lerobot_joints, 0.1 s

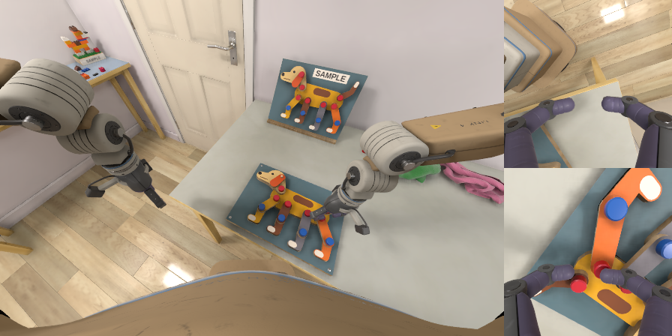R joints 95 35 -114 127 -70 -11 79, 286 -234 37, 0 1 -100, -19 98 1, 28, tips 0 -24 130, 0 21 125. L joints 116 41 -117 129 -70 7 40, 313 271 123, 0 0 -100, 70 71 0, 31, tips 0 24 130, 0 -23 131. Torso joints 474. Base. Head 0 53. Camera 95 2 554, 59 0 -80, 0 -100 0
{"right_j1.pos": 95.5, "right_j2.pos": 34.9, "right_j3.pos": -114.2, "right_j4.pos": 127.4, "right_j5.pos": -69.6, "right_j6.pos": -10.9, "right_j7.pos": 79.0, "right_grip.pos": 23, "right_thumb_x.pos": 0.0, "right_thumb_y.pos": -24.1, "right_thumb_z.pos": 129.7, "right_index_x.pos": 0.0, "right_index_y.pos": 21.0, "right_index_z.pos": 124.5, "left_j1.pos": 115.7, "left_j2.pos": 40.7, "left_j3.pos": -117.3, "left_j4.pos": 128.7, "left_j5.pos": -70.3, "left_j6.pos": 7.1, "left_j7.pos": 40.4, "left_grip.pos": 24, "left_thumb_x.pos": 0.0, "left_thumb_y.pos": 23.9, "left_thumb_z.pos": 129.8, "left_index_x.pos": 0.0, "left_index_y.pos": -23.3, "left_index_z.pos": 130.8, "t1.pos": 474.0, "forward.pos": 0.0, "left.pos": 0.0, "turn_left.pos": 0.0, "pan.pos": 0.1, "tilt.pos": 53.4}

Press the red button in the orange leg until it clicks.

{"right_j1.pos": 93.8, "right_j2.pos": 34.2, "right_j3.pos": -115.0, "right_j4.pos": 125.8, "right_j5.pos": -69.3, "right_j6.pos": -12.4, "right_j7.pos": 78.7, "right_grip.pos": 25, "right_thumb_x.pos": 0.0, "right_thumb_y.pos": -24.7, "right_thumb_z.pos": 130.0, "right_index_x.pos": 0.0, "right_index_y.pos": 24.0, "right_index_z.pos": 132.6, "left_j1.pos": 115.8, "left_j2.pos": 40.5, "left_j3.pos": -117.3, "left_j4.pos": 128.5, "left_j5.pos": -70.3, "left_j6.pos": 7.3, "left_j7.pos": 40.3, "left_grip.pos": 25, "left_thumb_x.pos": 0.0, "left_thumb_y.pos": 24.0, "left_thumb_z.pos": 129.8, "left_index_x.pos": 0.0, "left_index_y.pos": -23.5, "left_index_z.pos": 130.7, "t1.pos": 473.3, "forward.pos": 0.0, "left.pos": 0.0, "turn_left.pos": 0.0, "pan.pos": 0.2, "tilt.pos": 53.3}
